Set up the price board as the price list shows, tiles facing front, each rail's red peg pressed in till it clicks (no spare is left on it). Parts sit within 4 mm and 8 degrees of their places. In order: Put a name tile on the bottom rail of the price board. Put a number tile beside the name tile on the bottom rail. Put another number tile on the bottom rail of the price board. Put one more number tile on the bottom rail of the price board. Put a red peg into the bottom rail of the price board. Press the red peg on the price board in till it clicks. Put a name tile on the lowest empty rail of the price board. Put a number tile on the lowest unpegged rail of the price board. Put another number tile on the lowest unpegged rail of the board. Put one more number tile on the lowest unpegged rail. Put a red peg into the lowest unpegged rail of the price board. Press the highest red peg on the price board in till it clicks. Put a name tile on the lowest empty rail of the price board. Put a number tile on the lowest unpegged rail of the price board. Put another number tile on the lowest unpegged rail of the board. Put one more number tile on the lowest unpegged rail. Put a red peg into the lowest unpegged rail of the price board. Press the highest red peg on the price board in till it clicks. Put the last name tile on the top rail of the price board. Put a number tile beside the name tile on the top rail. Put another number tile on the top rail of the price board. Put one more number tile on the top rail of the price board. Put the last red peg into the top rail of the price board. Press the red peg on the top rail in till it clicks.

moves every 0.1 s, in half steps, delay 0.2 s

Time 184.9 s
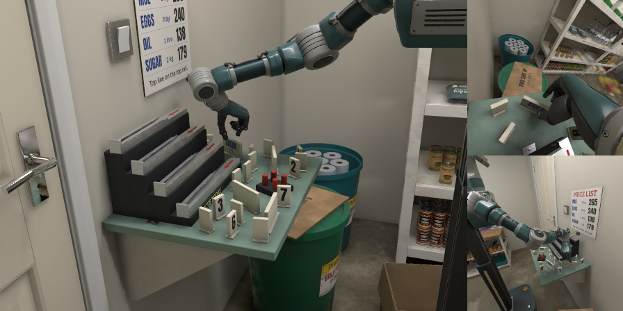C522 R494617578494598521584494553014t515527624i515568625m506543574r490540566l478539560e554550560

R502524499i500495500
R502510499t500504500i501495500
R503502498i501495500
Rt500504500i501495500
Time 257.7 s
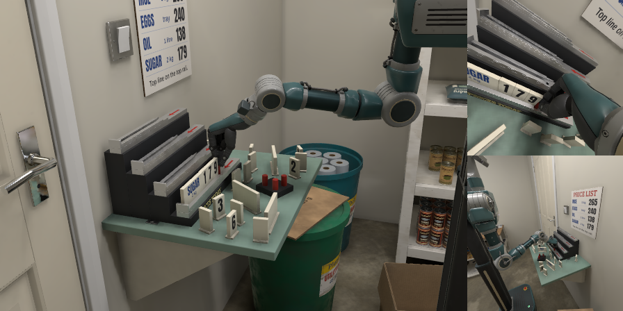C522 R487614525483598492411488545000t515539624i517551625m507543569r490541561l479540555e599580527

Rm500501499
Rt501504499
hold
R505518497i500498499
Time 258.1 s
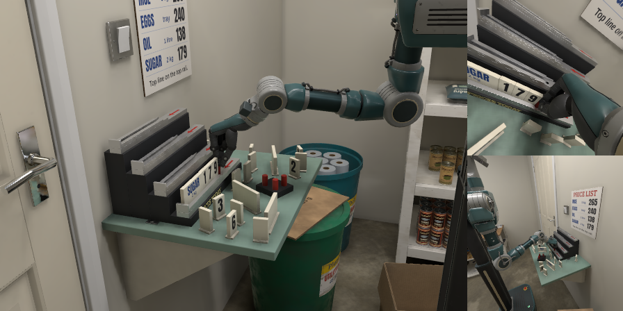C522 R487614525482598493411487545000t515539624i517550625m507544568r490541561l479540555e599581527

R504490495501498497500t500499499i500504500m500499502r500500501l500500501e500498512
R503460493500492500500t500489500i499514501m500499504r500500502l500500502
R507440481501466502500t499482500i498520500m500500506r500498503l500500503
R517442466502438499500t500484500i498518500r500499503l500500502
R524454459503422498500i499511500l500500502
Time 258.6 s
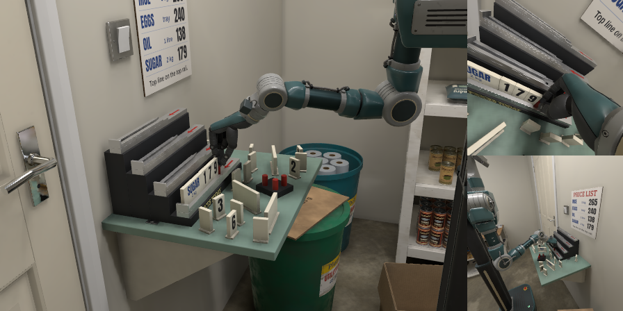C522 R487609524482598492410487541001t515534624i517558626m507543571r490541562l479540556e599580532

R525460457503416498500r500500502
R526464454503416498500t500499500r500500502
R525462452503416498500r500501501l500499501
R526464454502416499500
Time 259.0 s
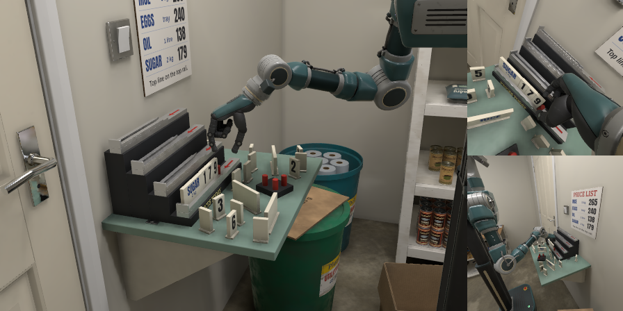C522 R492600516490599488401488488022t515522624i515572626m507544574r490539565l478540559e596571553

R526464454503416501500
R526466454503416501500t500501500i500499499
R526470454503416501500l501500500
R526482454501416502500e437482501
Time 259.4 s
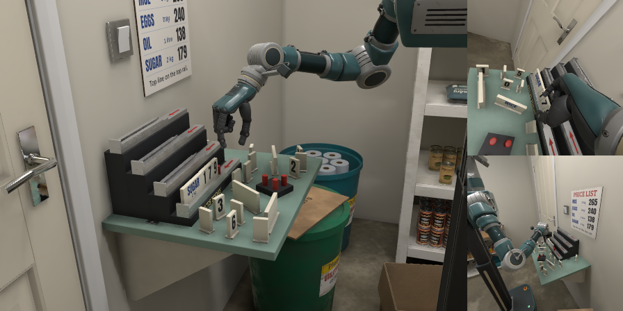C522 R497593507497599488425490435022t515521624i515572626m507544574r490540566l478539559e586561565

R525492452501416502500e435490486
R526506451501416502500
R525514452502416503500
R526526454502416503500
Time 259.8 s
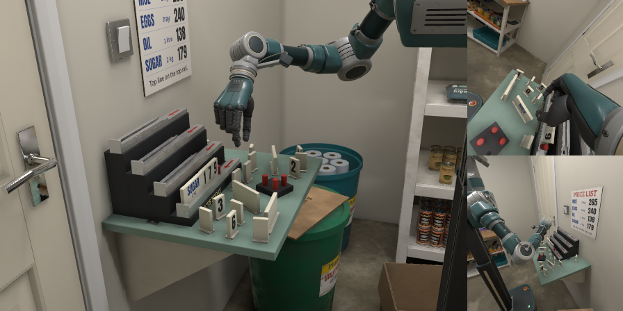C522 R502590498503599490474491404021t515522624i515571625m507544574r490540566l479539559e573558564

R526530454500418504500
R527534456499418503500
R526534454499418503500
R526534454499418503500
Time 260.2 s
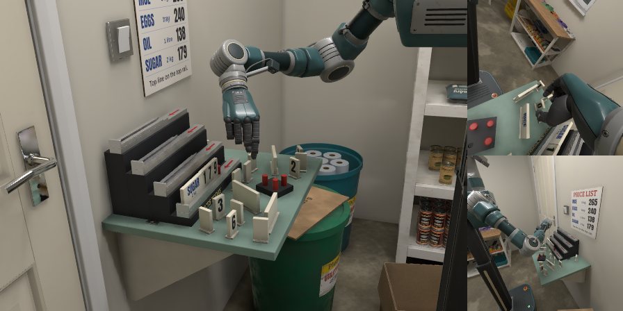C522 R507596489505600493532492406021t515522624i515571625m507544574r490540566l479539559e560558556

R526534454500418504500
R526534454499418503500e443488441
R525536457498422504500e436470452
R519540470498444501500e448468468
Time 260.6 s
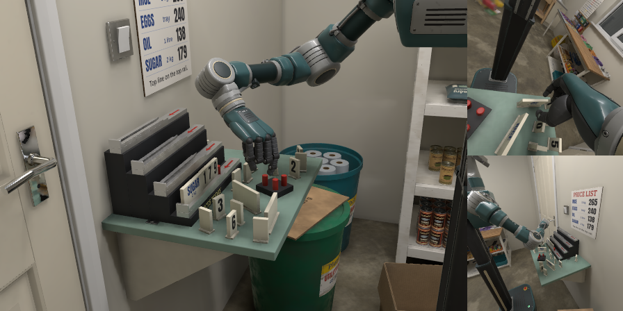C522 R513603480506600496579493439021t515522624i515571625m507544574r490540566l479539559e548557543

R511542484498468501500e470482478
R505528492500488500500
hold
hold
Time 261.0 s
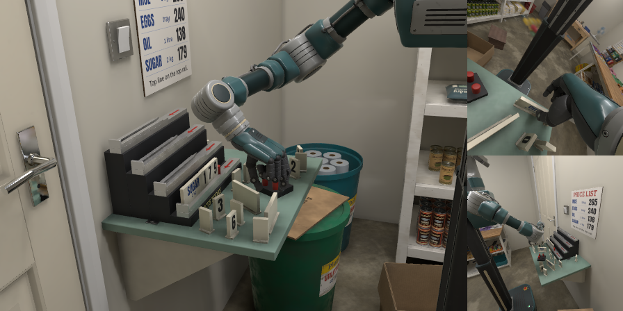C522 R516611475506600497595493471021t515522624i515571625m507544574r490540566l479539559e541553538

hold
hold
R503514498t500502500i500499500
R503528498t500504500i500497500
R502540496498498501500
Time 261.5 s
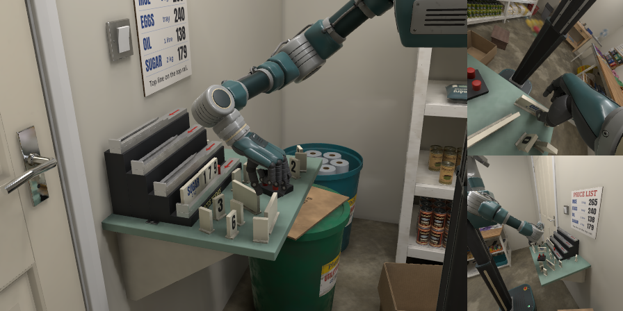C522 R516612475506600498595494471021t515522624i515571625m507544574r490540566l479539559e541553538

R502544496t500503500i500497500
R503538498500500500500t500503500i500497500
R502526499i500497500
R500512500t500503500i500497500
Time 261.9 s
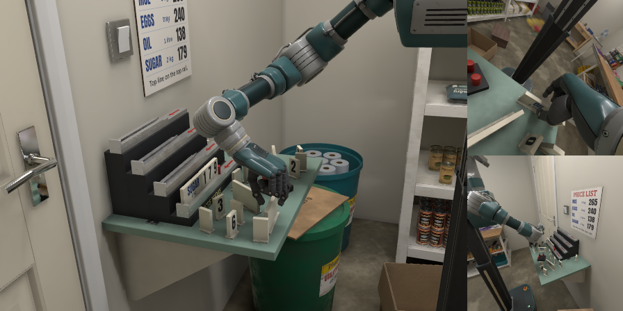C522 R516620475506600497596493471015t515526624i516568625m507544574r490540566l479539559e542555535

Rt500503500i500497500
Rt500503500i500497500
Rt500503500i500497500
Rt500503500i500497500
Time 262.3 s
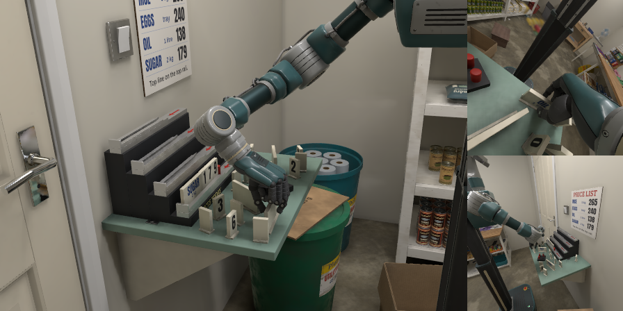C522 R516622475506600497595493471010t515529624i516565625m507544574r490540566l479539559e542556535

Rt500503500i500497500
Rt500503500i500496500
R502496496t500503500
R502480496t499503500i500496500
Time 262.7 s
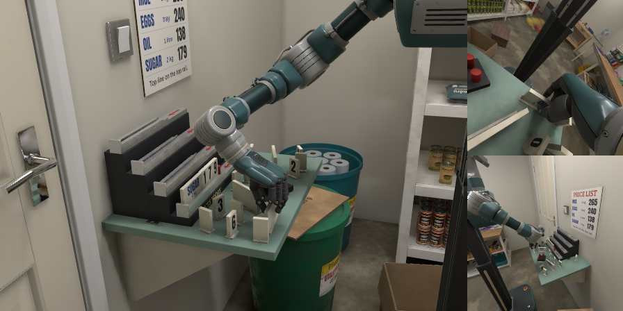C522 R516622475506600497595493471005t515533624i516561625m507544574r490540566l479539559e542556535

R500460500500504500500t499503500i500496500
R492440514500520500500t499503500i500496500
R485428533500542500500t501500500i500499500
R476430550500562500500t501504499i501496499
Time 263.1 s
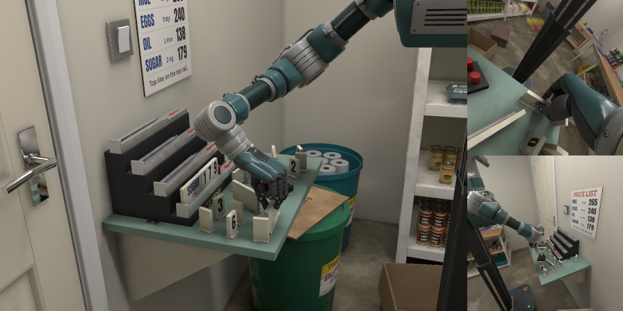C522 R516617475506600497595493469000t515535624i516558626m507544574r490540566l479539559e543554539

R473442559500576500500t501508497i501492497m500500497r500500497l500500498
R471450560499582498500t500503500i501496500m500499500r500500501l500500501
R471450560500582500500l500500501e559486579
R470450558500582500500t500500501i500499501l500500501e562482575
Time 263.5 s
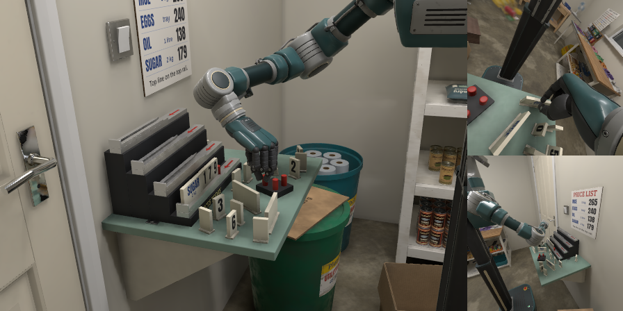C522 R511604486504600494571493430000t516540623i517552624m507544573r491540564l479539558e552552555

R469448561500582500500t500503501i500498500
R469450561500582500500t500504500
R471454560500582500500t500502499i500497499
R470464558498582501500t500507497i501491497m500500499r500500498l500500499
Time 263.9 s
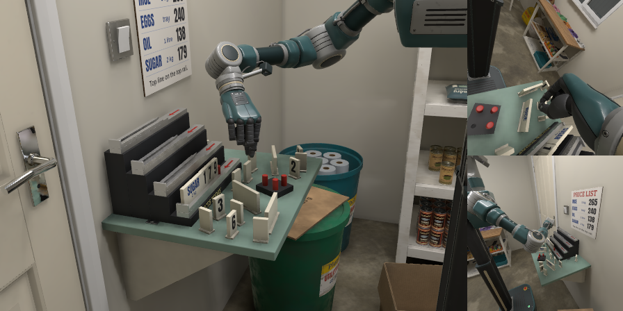C522 R504593498500600493521493402000t515539625i517552626m507543574r491540566l479539560e565548569

R470474558498582501500t500505498i501493498m500500497r500500497l500500497
R470486558500582500500t500505499
R470496558500582500500m500500497r499500497
R470508558500582500500m500500497r499500497l500501498
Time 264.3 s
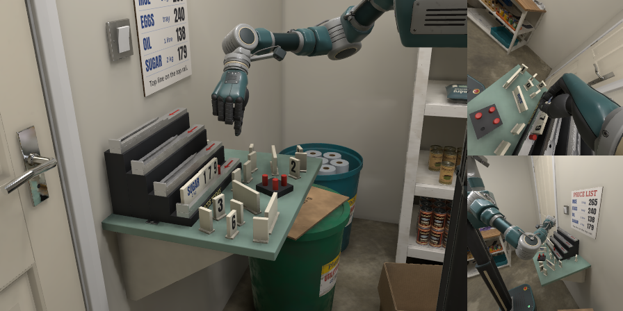C522 R497586511496600493464492407000t515540624i517551626m507543572r491540564l479539558e578545577

R471514560500582500500
R470518558501582502500m500501498r500501499
R470520558501582502500t501505498i501497499m500501500
R469522556501582502500
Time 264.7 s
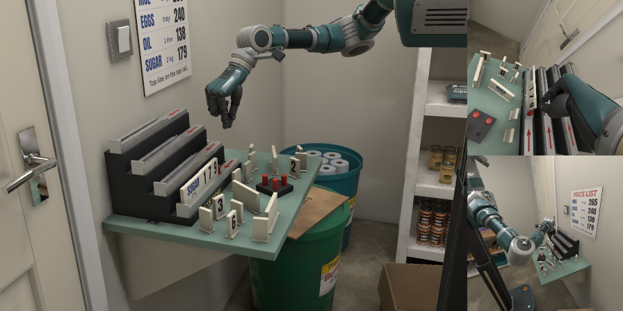C522 R491588524493600496419492442000t515540625i517551625m507543569r490540561l478540555e586547579

R468522559500584500500
R468522559502584499500t500504499i500499500m500500501r500500501l501499501
R470524555502580499500m500499502
R478530541503562501500i500498499
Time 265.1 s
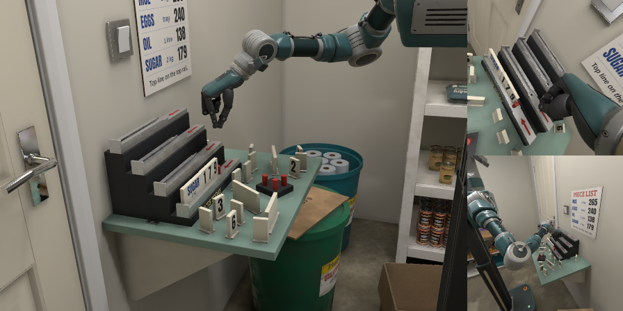C522 R484592537491600499400491497000t515539625i517550625m507544569r490541561l478540555e587555572

R487534524502540499500t500505498m499500500
R495524510502518499500i501496498m500500498r500500499l500500499
Rl500501499
R502502496i501496499
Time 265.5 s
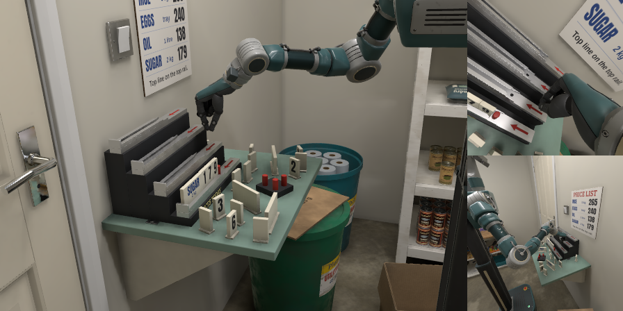C522 R479598545492600503406491534000t515540624i517552625m506543570r490541562l479539556e584561564

Rr500500499
R502500496
hold
hold
